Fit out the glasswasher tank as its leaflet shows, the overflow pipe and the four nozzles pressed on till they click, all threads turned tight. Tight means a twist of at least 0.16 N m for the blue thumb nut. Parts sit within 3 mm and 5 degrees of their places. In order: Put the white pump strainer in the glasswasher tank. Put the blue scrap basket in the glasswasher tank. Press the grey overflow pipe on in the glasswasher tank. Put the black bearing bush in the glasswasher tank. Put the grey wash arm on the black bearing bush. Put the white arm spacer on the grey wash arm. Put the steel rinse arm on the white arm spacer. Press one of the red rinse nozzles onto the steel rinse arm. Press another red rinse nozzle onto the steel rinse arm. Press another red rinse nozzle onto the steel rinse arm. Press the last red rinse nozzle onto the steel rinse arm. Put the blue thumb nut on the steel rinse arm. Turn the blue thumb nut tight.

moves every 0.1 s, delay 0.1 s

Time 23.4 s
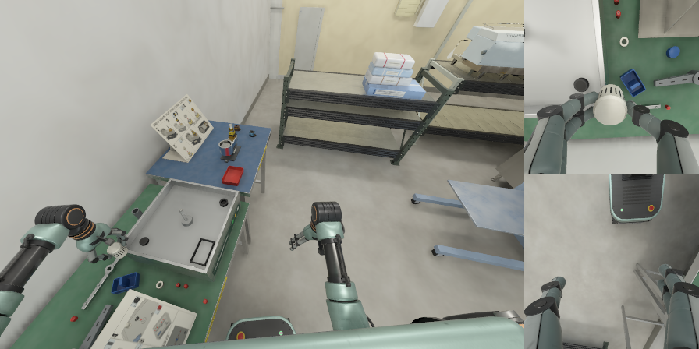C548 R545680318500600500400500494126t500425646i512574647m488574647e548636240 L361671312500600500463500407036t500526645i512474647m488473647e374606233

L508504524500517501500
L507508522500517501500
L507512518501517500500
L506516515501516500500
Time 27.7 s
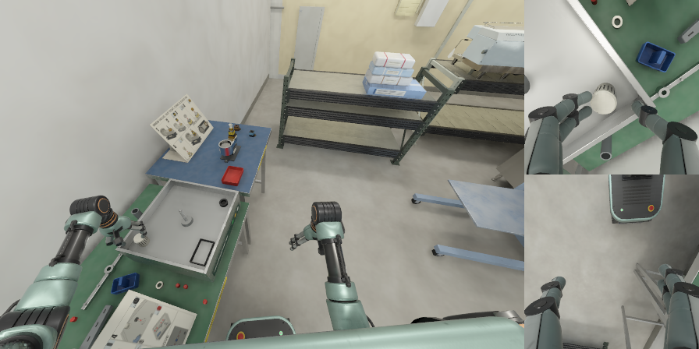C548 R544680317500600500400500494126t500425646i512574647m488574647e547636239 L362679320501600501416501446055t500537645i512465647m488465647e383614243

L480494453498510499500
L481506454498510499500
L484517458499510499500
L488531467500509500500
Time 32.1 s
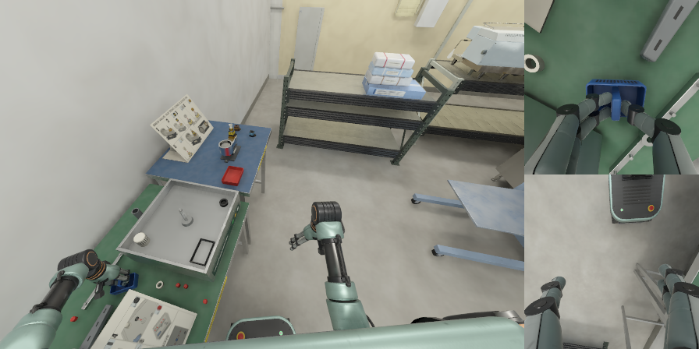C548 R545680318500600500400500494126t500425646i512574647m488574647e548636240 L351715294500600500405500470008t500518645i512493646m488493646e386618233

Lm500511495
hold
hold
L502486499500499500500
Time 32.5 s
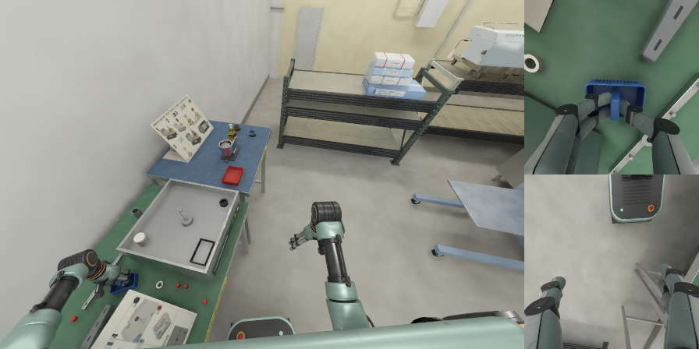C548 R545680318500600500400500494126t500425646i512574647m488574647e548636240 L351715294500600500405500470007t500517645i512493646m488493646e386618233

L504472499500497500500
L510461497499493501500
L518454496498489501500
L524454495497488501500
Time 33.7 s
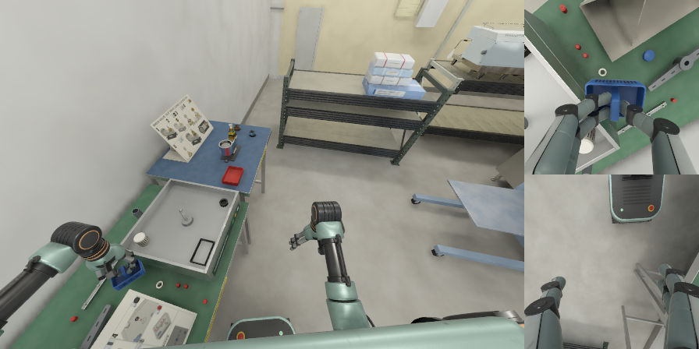C548 R545680318500600500400500494126t500425646i512574647m488574647e548636240 L383670295499600494427495432007t500517645i512493646m488493646e373605221

L545491524503486499500
L545495525503487499500
L544498525503487499500
L546501525503486499500
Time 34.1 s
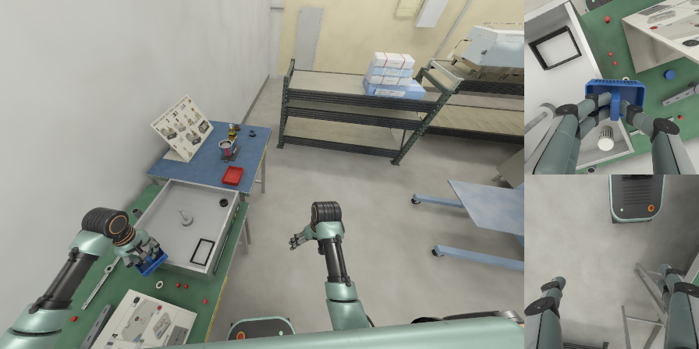C548 R544680318500600500400500494126t500425646i512574647m488574647e548636240 L402667306501600498443499418007t500517645i512493646m488493646e395625231

L546504524502486500500
L546508521501486500500
L545512517501486500500
L539517510500487501500
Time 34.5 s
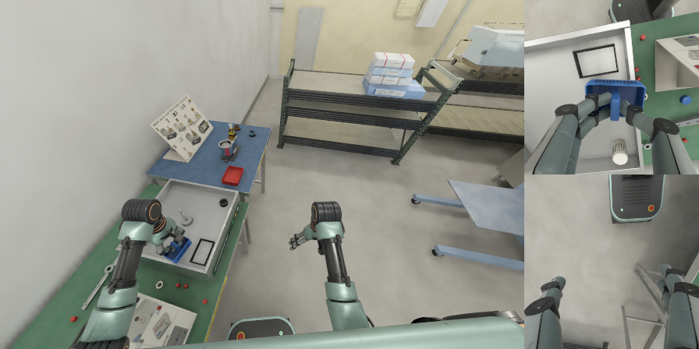C548 R544680318500600500400500494126t500425646i512574647m488574647e547636240 L419669315502600501459502409007t500517645i512493646m488493646e417633238

L530521503499489502500
L520520499500492502500
L512515497500495501500
L506508497500497500500
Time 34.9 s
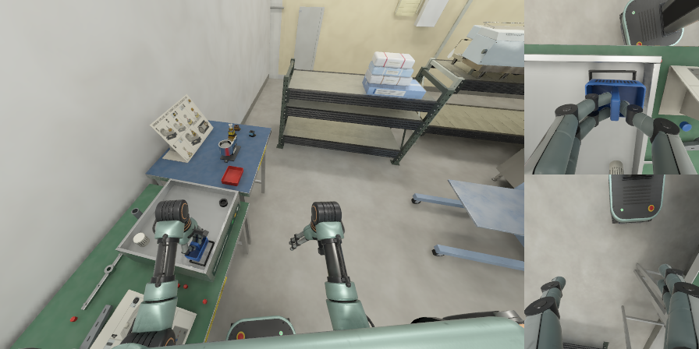C548 R544680318500600500400500494126t500425646i512574647m488574647e547636240 L432678318500600500475500403007t500517645i512493646m488493646e436636240

hold
hold
hold
L500499499
hold
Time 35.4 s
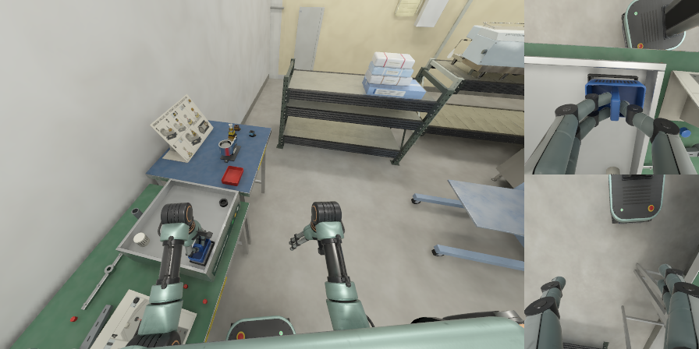C548 R544680318500600500400500494126t500425646i512574647m488574647e547636240 L434680317500600500477500403007t500517645i512493646m488493646e439636239

hold
hold
hold
L499500499
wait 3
L500502500
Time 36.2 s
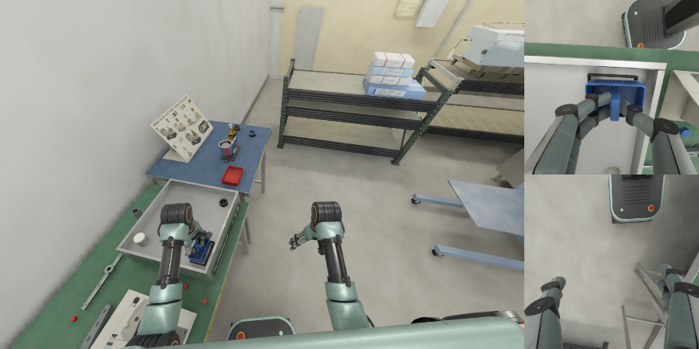C548 R544680318500600500400500494126t500425646i512574647m488574647e547636240 L433680317500600500477500403007t500517645i512493646m488493646e438636239

L500505502501501499500
L500506502
L500506500
L500506499
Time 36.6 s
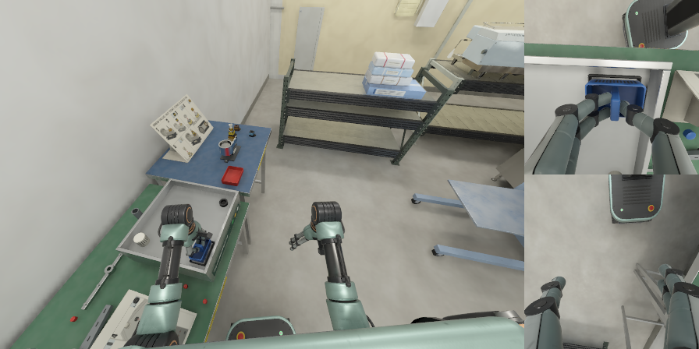C548 R544680318500600500400500494126t500425646i512574647m488574647e547636240 L433683318501600501476501403007t500517645i512493646m488493646e438636239

L500507499
L500509499
L500510498
hold
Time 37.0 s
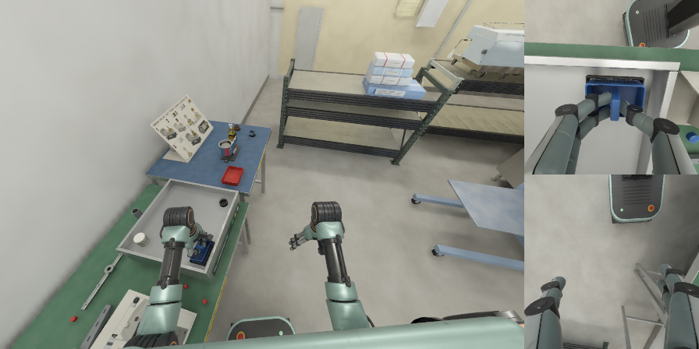C548 R544680318500600500400500494126t500425646i512574647m488574647e547636240 L433687318501600501476501403007t500517645i512493646m488493646e438636239

L500501499
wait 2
Lt500489495i500508497m500509496
Lt500496499i500503499m500503499
Lt500501500i500499500m500499500
Lt500502500i500498500m500498500
Lt500503500i500497500m500497500
Lt500504500i500496500m500496500
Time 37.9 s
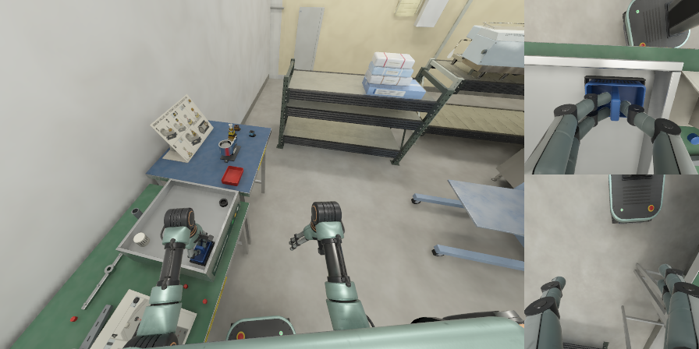C548 R544680318500600500400500494126t500425646i512574647m488574647e547636240 L433688318501600501476501403011t500519645i512491646m488491646e438636239

Lt500508500i500488500m500487500
Lt500505500
Lt500501500m500491500
Lt500497500
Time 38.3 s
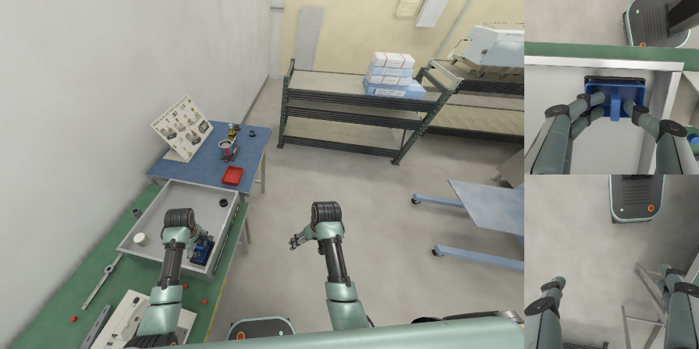C548 R544680318500600500400500494126t500425646i512574647m488574647e547636240 L433688318501600501476501403028t500525645i512480646m488480646e438636239

hold
hold
hold
L500486499t500505500i500495500m500495500
L496473499t500513500i500487500m500487500
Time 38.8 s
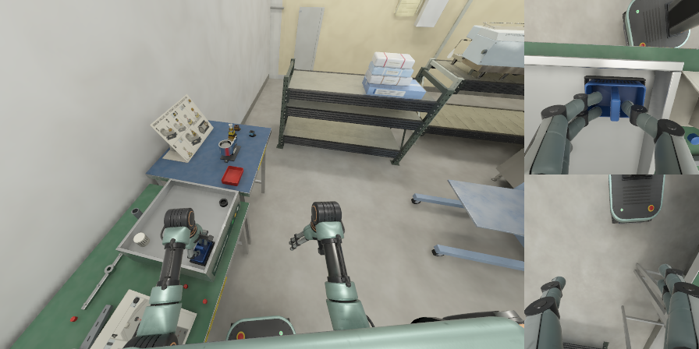C548 R544680318500600500400500494126t500425646i512574647m488574647e547636240 L433688318501600501476501403027t500522645i512479646m488479646e438636238

L478472498501499500500t500514500i500486500m500486500
L460478496500498499500m500490500
L449484493500498499500i500495500
L446488491500498500500
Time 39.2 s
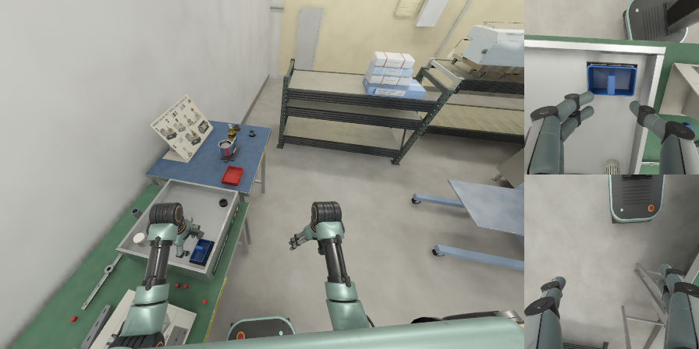C548 R544680318500600500400500494126t500425646i512574647m488574647e547636240 L421677317501600501478502402053t500536645i512465646m488466647e419634238

L449491489499498500500
L449492489499498500500
L450493488500498501500
L451492487500498501500
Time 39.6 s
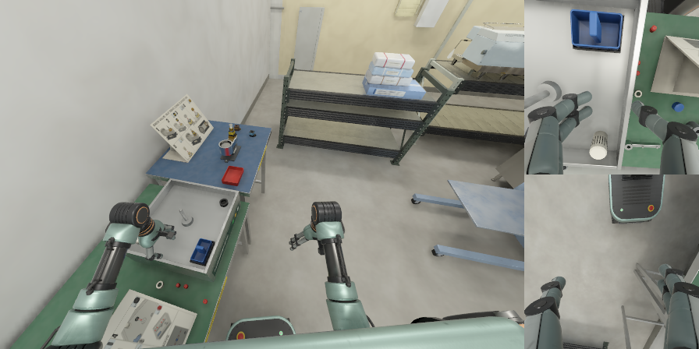C548 R545680318500600500400500494126t500425646i512574647m488574647e548636240 L402674314501600501480501402055t500537645i512465646m488465647e400627235

L455492488
L460494490500498500500
L470495492
L480496494
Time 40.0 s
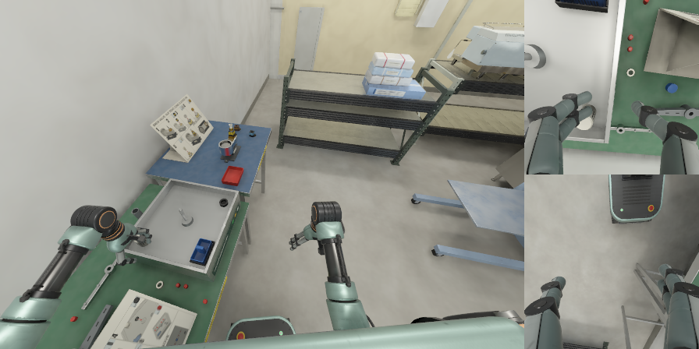C548 R545680318500600500400500494126t500425646i512574647m488574647e548636240 L380671309500600500483500401055t500537645i512465646m488465647e378610229

L491497496
hold
L501498499500500501500
L501499499
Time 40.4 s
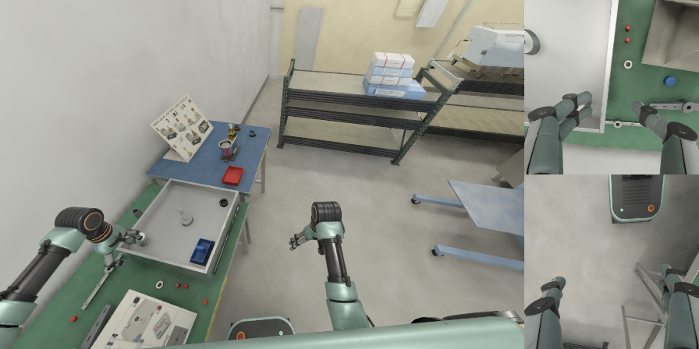C548 R545680318500600500400500494126t500425646i512574647m488574647e548636240 L376670308501600500483501401055t500537645i512465646m488465647e375608228

hold
hold
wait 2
L502498499
hold
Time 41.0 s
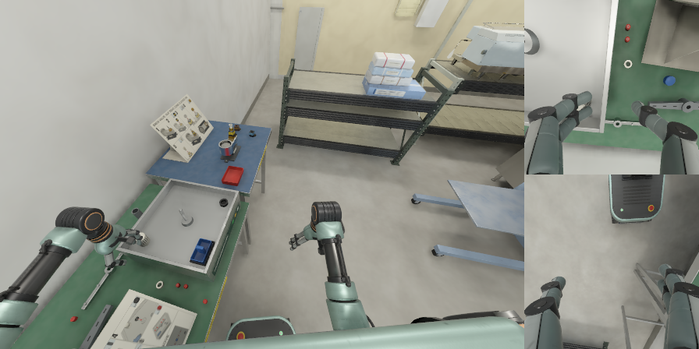C548 R544680318500600500400500494126t500425646i512574647m488574647e548636240 L376670308500600500483500401055t500537645i512465646m488465647e376608228

hold
hold
B503501499
B513503496
B526506491
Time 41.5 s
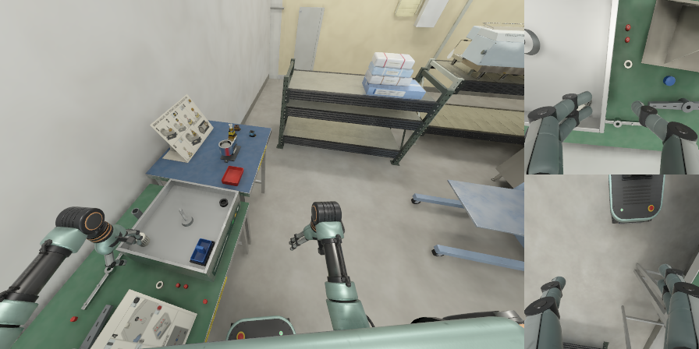C548 R544680318500600500400500494126t500425646i512574647m488574647e547636242 L376670308500600501483501401055t500537645i512465646m488465647e375608231

B538510486
B548513483
B556514481
B559514480
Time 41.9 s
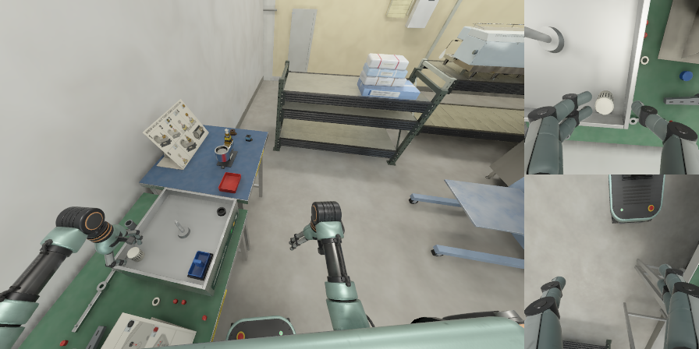C548 R544680319500600500400500494126t500425646i512574647m488574647e546636244 L376670309500600501483501401055t500537645i512465646m488465647e374608234

B556514481
L503497496 B552513482
B543510485
B534508487
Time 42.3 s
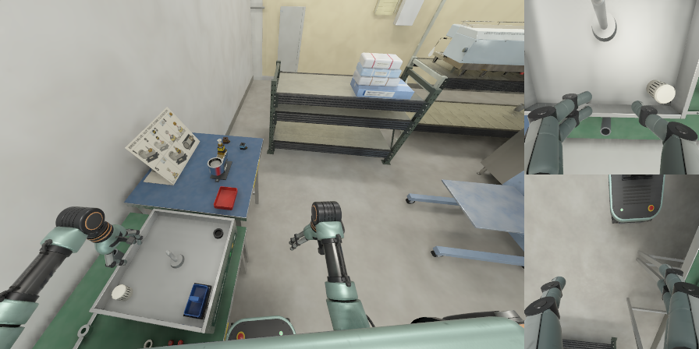C548 R545680317500600499400500494126t500425646i512574647m488574647e548636240 L377670307500600500483500401055t500537645i512465646m488465647e375608229

B521506492
hold
hold
hold
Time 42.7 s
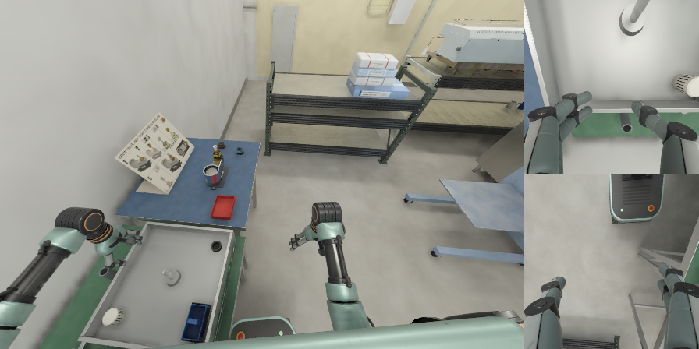C548 R545680316500600499400500494126t500425646i512574647m488574647e548636237 L377670306500600500483500401055t500537645i512465646m488465647e376607225

hold
hold
hold
hold
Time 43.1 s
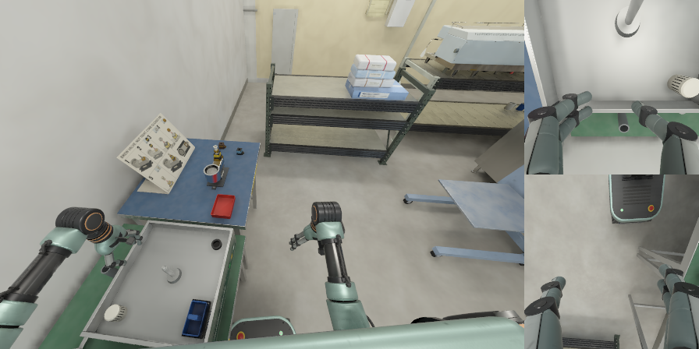C548 R544680318500600500400500494126t500425646i512574647m488574647e547636241 L376670308500600500484500401055t500537645i512465646m488465647e376608229

hold
hold
hold
L490502498
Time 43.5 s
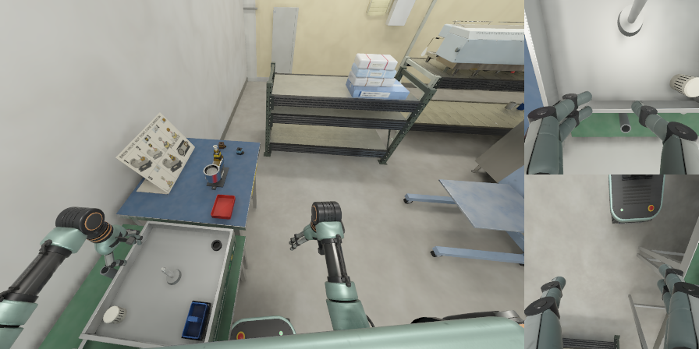C548 R545680318500600500400500494126t500425646i512574647m488574647e548636240 L376670308500600500483500401055t500537645i512465646m488465647e376608228

L478507498500499500500
L467512496
L461514493500498500500
L458516492
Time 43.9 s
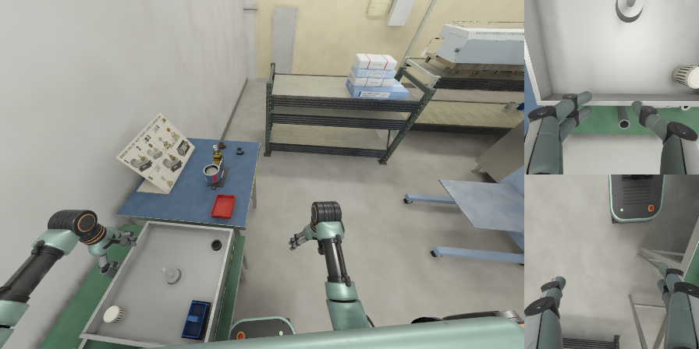C548 R544680318500600500400500494126t500425646i512574647m488574647e547636240 L368673307500600500484500401055t500537645i512465646m488465647e373605228

L460518491500499501500
L463522491500498501500
L467525491
L471526492501499500500
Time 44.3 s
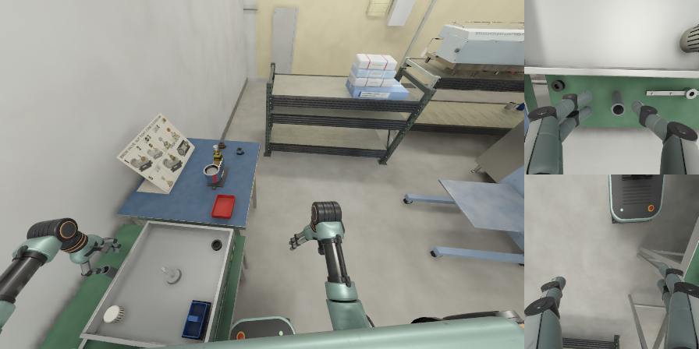C548 R545680318500600500400500494126t500425646i512574647m488574647e548636240 L350682304500600500487500401055t500537645i512465646m488465647e373605230

L477524492
L483518493500499501500
L489512495
L496505498
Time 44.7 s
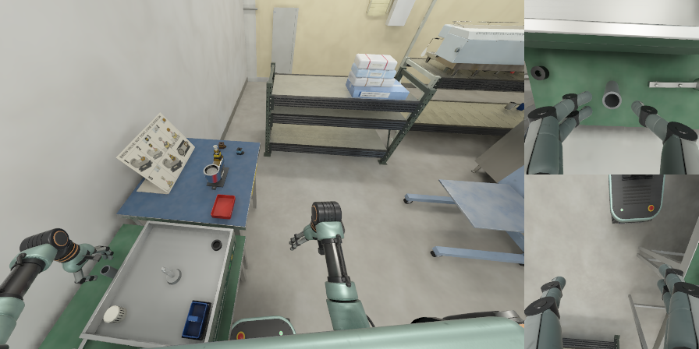C548 R545680318500600500400500494126t500425646i512574647m488574647e548636240 L338693301501600500489500401055t500537645i512465646m488465647e376608236

L500501499
hold
hold
hold
L501506499t500499500i500501500m500501500
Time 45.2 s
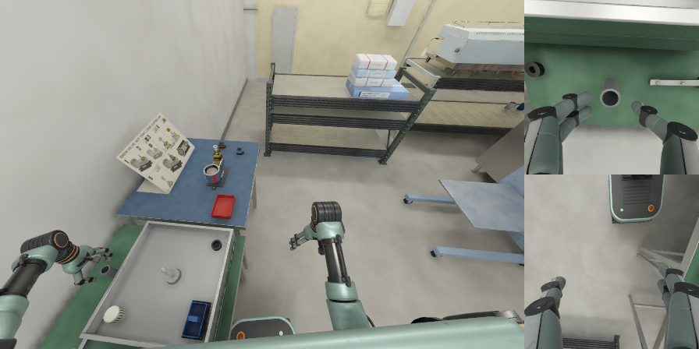C548 R545680318500600500400500494126t500425646i512574647m488574647e548636240 L337695301500600500489500401055t500537645i512465646m488465647e376608237

L501514499t500492499i500506499m500506499
L502518500t500497500i500503500m500503500
L501517500t500493499i500505499m500506499
L501513499t500485497i500513498m500513498
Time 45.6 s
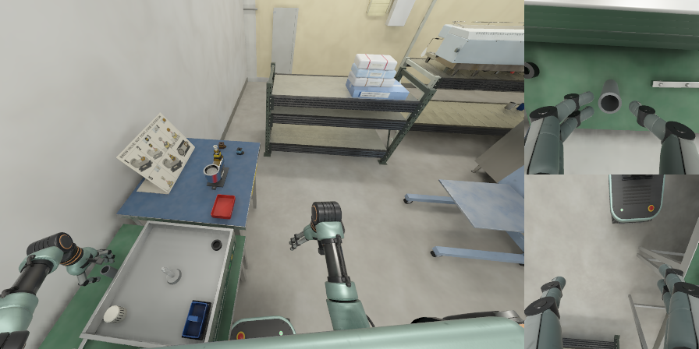C548 R545680318500600500400500494126t500425646i512574647m488574647e548636240 L338701301500600500489500401047t500532645i512468646m488468646e380612241

L501508499t500496500i500503500m500503500
R501499499 L501503499t500504501i500498501m500497501
Lt500509502
hold
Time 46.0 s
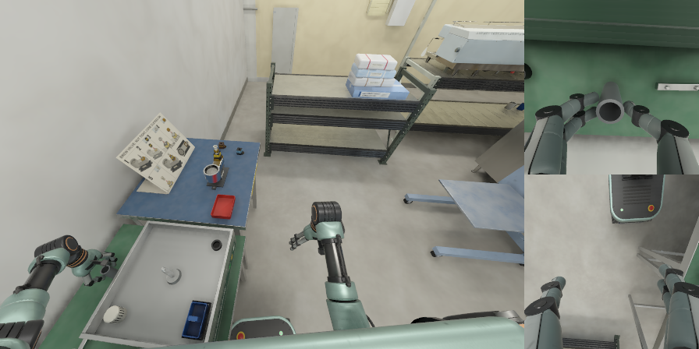C548 R545680318500600500400500494126t500425646i512574647m488574647e548636240 L337705301500600500489500401039t500528645i512472646m488472646e381612243

hold
Lt500496500i500504500m500504500
Lt500489500i500512500m500512500
Lt500488500
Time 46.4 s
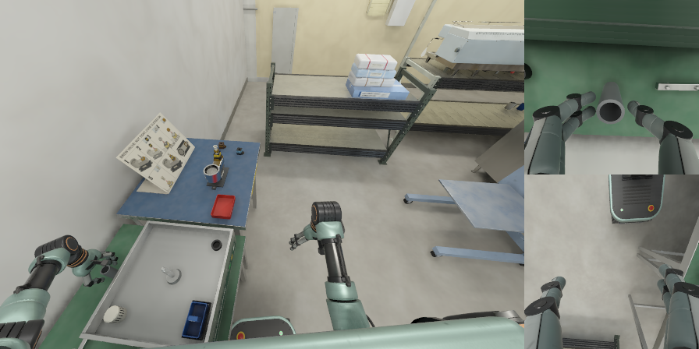C548 R545680318500600500400500494126t500425646i512574647m488574647e548636240 L338705301500600500489500401042t500530645i512471646m488471647e381612243

Lt500489500i500511500m500511500
Lt500494498i500505498m500505498
Lt500484493i500512495m500512495
Lt500474487i500519492m500519492
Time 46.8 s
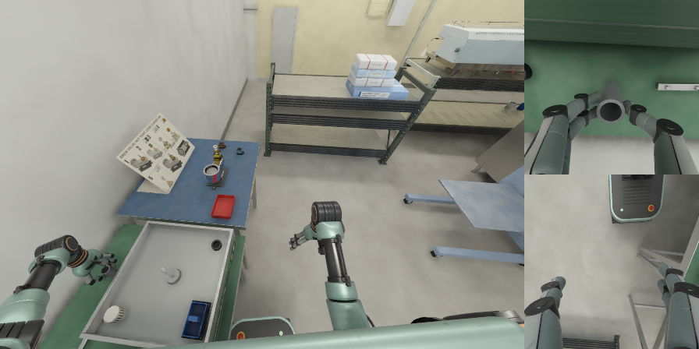C548 R545680318500600500400500494126t500425646i512574647m488574647e548636240 L337705301500600500489500401026t500522645i512479646m488479646e381612243

hold
Lt500474488i500521492m500521492
hold
hold
L501486499500499500500
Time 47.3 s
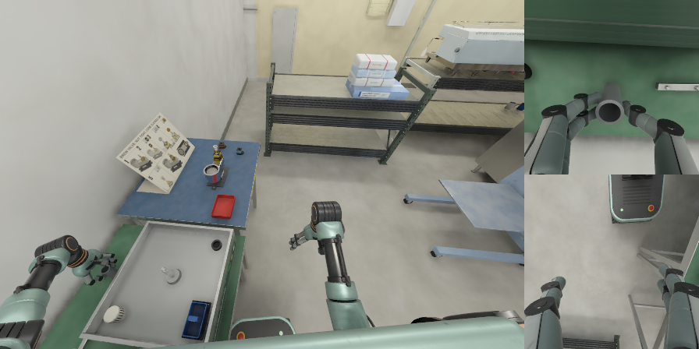C548 R545680318500600500400500494126t500425646i512574647m488574647e548636240 L338705301500600500489500401024t500521644i512479646m488479646e381612243

L502472500500497500500
L505460500500495501500
L509454500500493501500
L513451501500492501500
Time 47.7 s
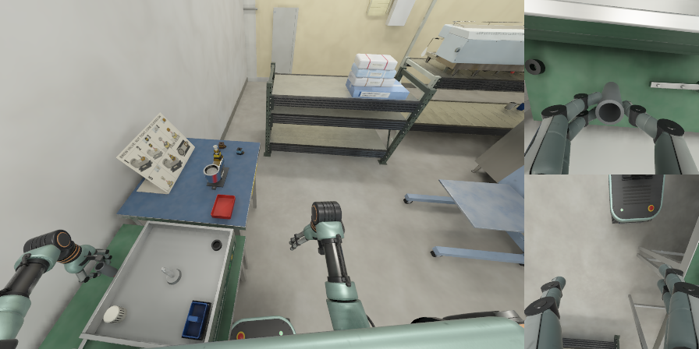C548 R545680318500600500400500494126t500425646i512574647m488574647e548636240 L339689301498600500496500400024t500521644i512479646m488479646e374606233

L516452502499492500500
L519453502499491500500
L521454502499491500500
L526457501499491500500
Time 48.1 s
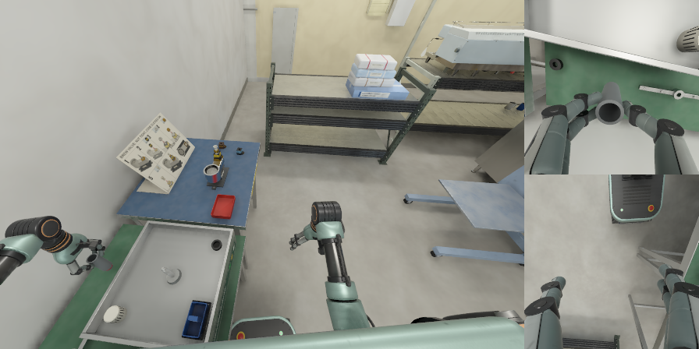C548 R545680318500600500400500494126t500425646i512574647m488574647e548636240 L347670302497600499508499400024t500521644i512479646m488479646e366593227

L531462500499490500500
L540472498499489500500
L545486495500489499500
L546502491501489499500
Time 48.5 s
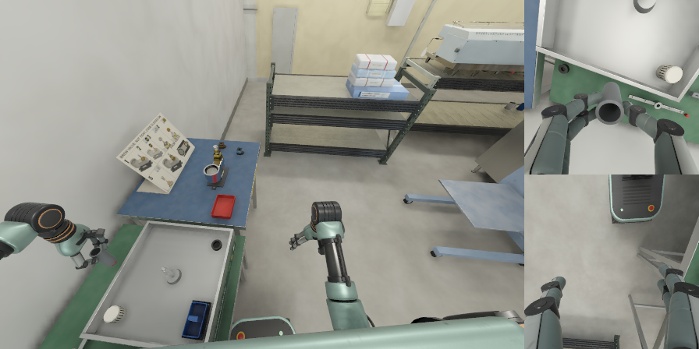C548 R545680318500600500400500494126t500425646i512574647m488574647e548636240 L361659302497600497522498402024t500521644i512479646m488479646e361583226

L543514488501490498500
L536520488501491498500
L528520489502492499500
L521517491502495499500
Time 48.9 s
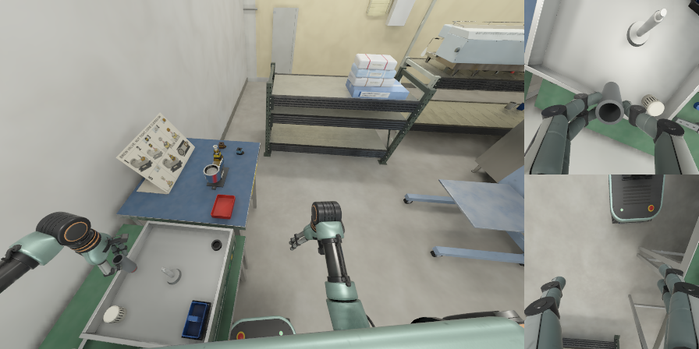C548 R545680318500600500400500494126t500425646i512574647m488574647e548636240 L377665298499600499536499407024t500521644i512479646m488479646e364589222

L516512493501497499500
L509505496
L503500498500499500500
hold
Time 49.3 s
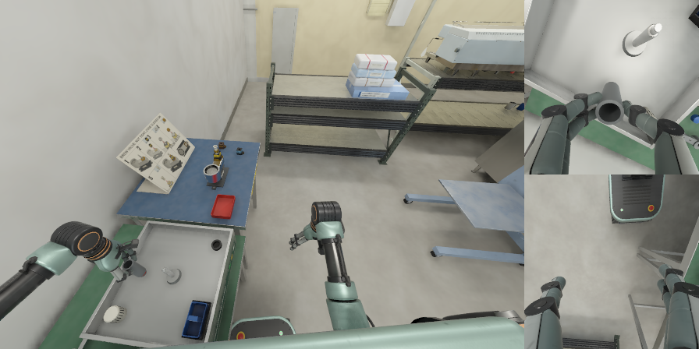C548 R544680318500600500400500494126t500425646i512574647m488574647e548636240 L382670295500600500540500408024t500521644i512479646m488479646e367595219

hold
B502497500
B509489500
B518478500
